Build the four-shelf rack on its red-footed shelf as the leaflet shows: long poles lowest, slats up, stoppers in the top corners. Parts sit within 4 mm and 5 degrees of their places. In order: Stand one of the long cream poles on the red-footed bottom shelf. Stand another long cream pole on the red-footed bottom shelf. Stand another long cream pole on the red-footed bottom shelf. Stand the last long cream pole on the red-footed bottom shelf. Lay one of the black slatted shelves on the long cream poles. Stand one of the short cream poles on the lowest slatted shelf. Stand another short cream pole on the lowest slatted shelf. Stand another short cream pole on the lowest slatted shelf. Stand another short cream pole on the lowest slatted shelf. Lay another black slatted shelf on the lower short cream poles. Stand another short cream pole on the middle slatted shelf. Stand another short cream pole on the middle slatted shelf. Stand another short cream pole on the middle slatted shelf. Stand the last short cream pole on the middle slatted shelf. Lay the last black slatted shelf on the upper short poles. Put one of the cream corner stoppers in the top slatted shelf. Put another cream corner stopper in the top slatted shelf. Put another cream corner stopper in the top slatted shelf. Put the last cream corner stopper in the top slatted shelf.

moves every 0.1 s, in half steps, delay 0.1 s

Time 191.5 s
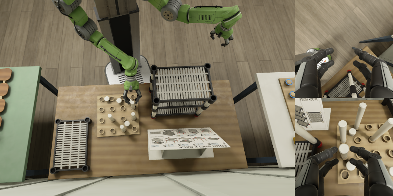C570 R480788347503576435400500495030t518477647i518523646m482523646r482477646e417716429 L613737430518596520574500433052t518534647i518466646m482466646r482534647e534698449

Rt500506500i500495500m500495500r500505500
R499500501500498500500
Rt500505500i500495500m500495500r500505500
Rt500501500i500499500m500495500r500505500
Ri500500499m500495500r500505500
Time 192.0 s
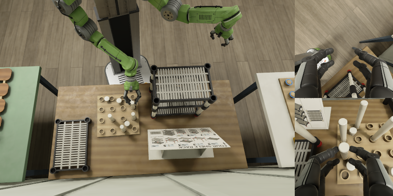C570 R480789348504576435400500494023t518482647i518520647m482518647r482482646e417716429 L613736430518596520574500433052t518534647i518466646m482466646r482534647e534698449

Rt500513495i500482494m500485494r500515494
R497496500t500524488i500467484m500471484r500528484
R499478501t500528485i500461478m500467479r500532479
R499454501t501525487i500465481m500479487r500521487
R499426501t501524488i500465482m500480489r500520489
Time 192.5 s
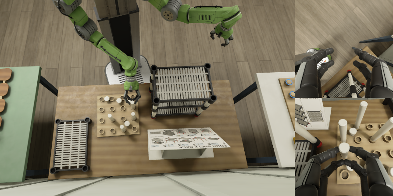C570 R480786348504576435400500494018t518484646i518519646m482505641r482495641e416715430 L613737430518596520574500433052t518534647i518466646m482466646r482534647e534698449

R499404501t500524489r500519490
R500390500i500466483
R504388499500498500500
R506388497500494500500t500522489i500467484m500482490r500518490
R509390498499490501500t501521490i500468485m500483491r500517491
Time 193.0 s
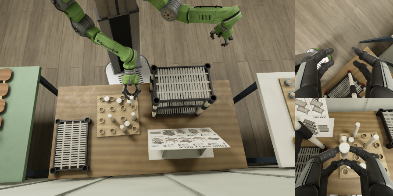C570 R481761347505576435400501492018t518484646i518519646m482505642r482495642e413710432 L613736430518596520574500433052t518534647i518466646m482466646r482534647e534698449

R513390496499488501500t501520491i500470486m500484492r500516492
R517390495500486500500m500485492r500515492
R523392493500486500500i500471487r500514493
R530394491500484500500t500519492m500486493e531470480 Le500502500
R539396492500484500500i500472488r500513493
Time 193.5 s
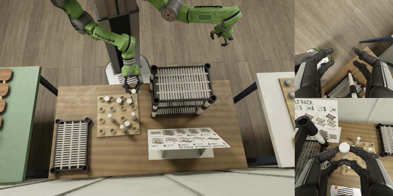C570 R486733346513576436402500480019t519484646i518519646m482505642r482495642e418704429 L613736430518596520574500433052t518534647i518466646m482466646r482534647e534699449

R547400492500482500500
R557408491500480500500t499518492i500473488m500487493r500512494
R564414490500480500500i501474489m500488494 L499498501
R573424488500480500500t500517493i501474489r500511495
R581432488500480500500i501475489m500489494
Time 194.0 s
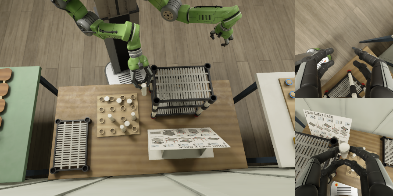C570 R499710344522576439406500466019t518484646i518519646m482505642r482495642e428698421 L613737430518596520574500433052t518534647i518466646m482466646r482534647e534699449

R590444488500480500500
R595452489499480499500i501475490m500489495r500511495
R600464490500480497500t500516493i501475490m500490495r500510495
R602474490500478497500i501476490
R604484492499478499500i501476490
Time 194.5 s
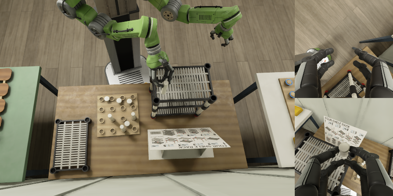C570 R523697340532576444413500450019t518484647i518519646m482505642r482494642e447689410 L613737430518596520574500433052t518534647i518466646m482466646r482534647e534699449

R605492490499480499500
R605500490500482497500
R607504492500482497500
R605510493500482497500
R604514495499482496500
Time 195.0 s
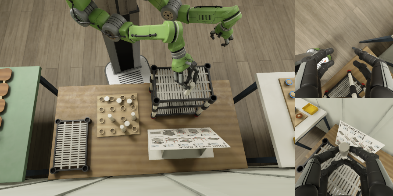C570 R555695337541577451424499435019t518484646i518519646m482506642r482494642e469679401 L613737430519596520574500433052t518534647i518466646m482466646r482534647e534699449

R605520496499484496500
R602522496500486497500
R591524498499490499500
R575526499497492497500i501476490
R547526501499494496500i501476490
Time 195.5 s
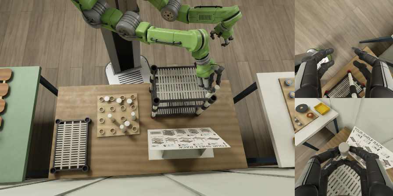C570 R581701336547577456432499426019t518484646i518519646m482506642r482494642e485668396 L613737430519596520574500433052t518534647i518466646m482466646r482534647e534699449

R520522501i501476490
R501514501i501476490
Ri501476490
Ri502476490
Ri502476490
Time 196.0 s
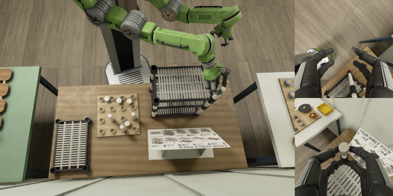C570 R586704335549576457434500425019t518484646i518519646m482506642r482494642e486668395 L613737430518596520574500433052t518534647i518466646m482466646r482534647e534699449

Ri502476490
Ri502476490
R496502501i502476490
R494506503i502476490
R494514503i502476490
